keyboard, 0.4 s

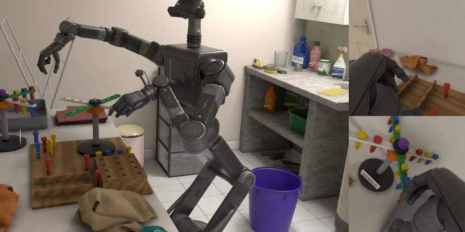R -581 418 1943, 1 100 0, -85 0 -52, 31, tips 15 24 124, 23 69 125, 6 69 125, -10 40 66, -21 39 60. L -217 493 1538, -68 73 -6, 31 37 88, 31, tips 15 -15 124, 15 -78 126, 6 -44 75, -10 -40 67, -22 -39 59. Base. Camera 1542, 1 30 95, 100 -4 0

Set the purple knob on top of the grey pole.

R> d1 L> d34 f41 s6 i6 q13 j5
